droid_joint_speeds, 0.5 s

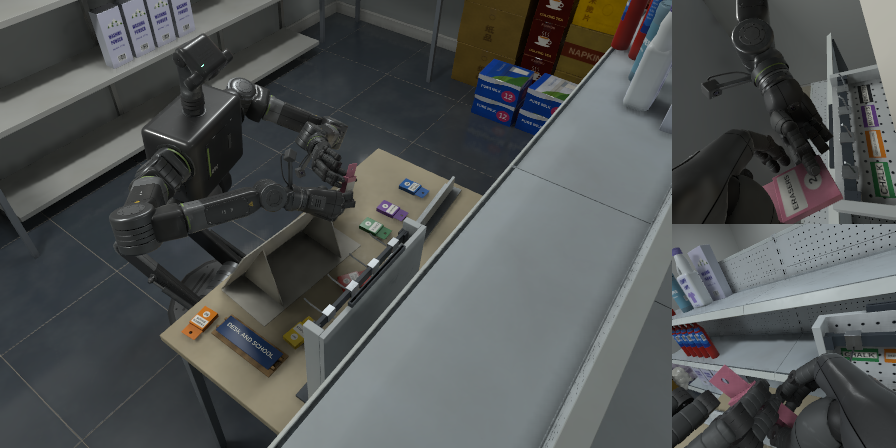R joints 135 55 -120 112 86 -22 93, 539 -108 342, 13 82 -56, 99 -11 6, 11, tips 15 31 124, 24 58 125, 6 57 125, -10 43 56, -22 42 51. L joints 68 21 -53 118 11 -42 -8, 531 -76 368, 95 -26 -16, 15 84 -52, 63, tips 15 -8 124, 24 -86 126, 6 -86 125, -10 -41 65, -21 -40 59. Torso joints 231. Base. Camera 905 -1061 1279, -26 65 -71, 93 38 0

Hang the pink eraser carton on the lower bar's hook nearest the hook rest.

[0.00, 0.00, 0.00, 0.00, 0.00, 0.00, 0.00, 1.00, 0.000, 0.000, 0.000, 0.000, 0.000, 0.000, 0.000, 0.000, 0.000, 0.000, 0.000, 0.000, 0.000, 0.000, 0.000, -0.22, 0.23, 0.19, 0.44, 0.01, -0.03, 0.13, 0.34, 0.000, 0.000, 0.000, 0.000, 0.000, 0.000, 0.000, 0.000, 0.000, 0.000, 0.000, 0.002, -0.001, 0.002, 0.002, 0.000, 0.000, 0.000, 0.000]
